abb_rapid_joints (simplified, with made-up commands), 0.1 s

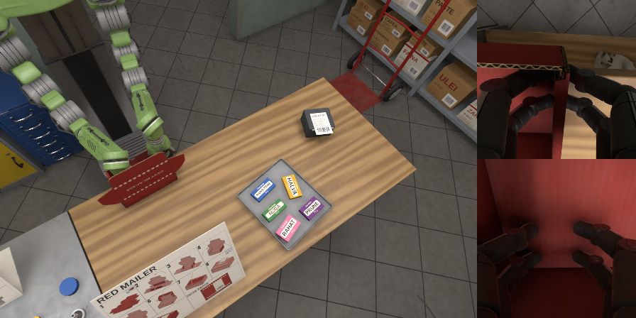R joints -16 38 37 30 49 -132 -28, 640 -38 868, 1 1 -100, -5 100 1, 36, tips 18 -26 146, 18 26 146, -18 26 147, -18 -26 146. L joints -10 9 68 35 59 -146 -19, 570 116 878, 1 0 -100, -5 100 0, 3, tips 18 12 142, 18 -7 141, -18 -8 141, -18 11 142. Torso joints 628. Base. Camera 1222 31 2009, -37 28 -88, 53 84 4
T_ROB_R: MoveAbsJ [-15.8,37.9,37.4,30.0,48.7,-132.2,-28.4], v10, fine, tool0;
T_ROB_R: g_MoveTo 35.6;
T_ROB_R: Set_thumb [17.8,-26.0,146.4];
T_ROB_R: Set_index [18.4,25.5,146.3];
T_ROB_R: Set_middle [-18.4,26.0,146.6];
T_ROB_R: Set_ring [-18.4,-25.7,146.4];
T_ROB_L: MoveAbsJ [-9.5,9.2,68.3,34.9,58.7,-146.3,-19.0], v10, fine, tool0;
T_ROB_L: g_MoveTo 3.4;
T_ROB_L: Set_thumb [18.3,12.0,142.3];
T_ROB_L: Set_index [18.4,-7.4,141.1];
T_ROB_L: Set_middle [-18.4,-7.9,141.0];
T_ROB_L: Set_ring [-18.4,11.3,141.6];
Set_torso [627.9];
Set_base [0.0,0.0,0.0];

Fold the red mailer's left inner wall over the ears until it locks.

T_ROB_R: MoveAbsJ [-15.9,37.1,39.3,29.7,49.8,-133.7,-27.2], v80, fine, tool0;
T_ROB_R: g_MoveTo 36.9;
T_ROB_R: Set_thumb [18.8,-27.1,146.4];
T_ROB_R: Set_index [18.4,25.9,146.1];
T_ROB_R: Set_middle [-18.4,26.3,146.7];
T_ROB_R: Set_ring [-18.4,-25.8,146.5];
T_ROB_L: MoveAbsJ [-9.5,9.2,67.0,35.3,58.2,-145.4,-19.8], v60, fine, tool0;
T_ROB_L: g_MoveTo 0.0;
T_ROB_L: Set_thumb [18.3,-3.0,135.3];
T_ROB_L: Set_index [18.4,14.6,129.1];
T_ROB_L: Set_middle [-18.4,14.1,129.0];
T_ROB_L: Set_ring [-18.4,-13.7,129.6];
Set_base [0.1,-0.1,0.0];
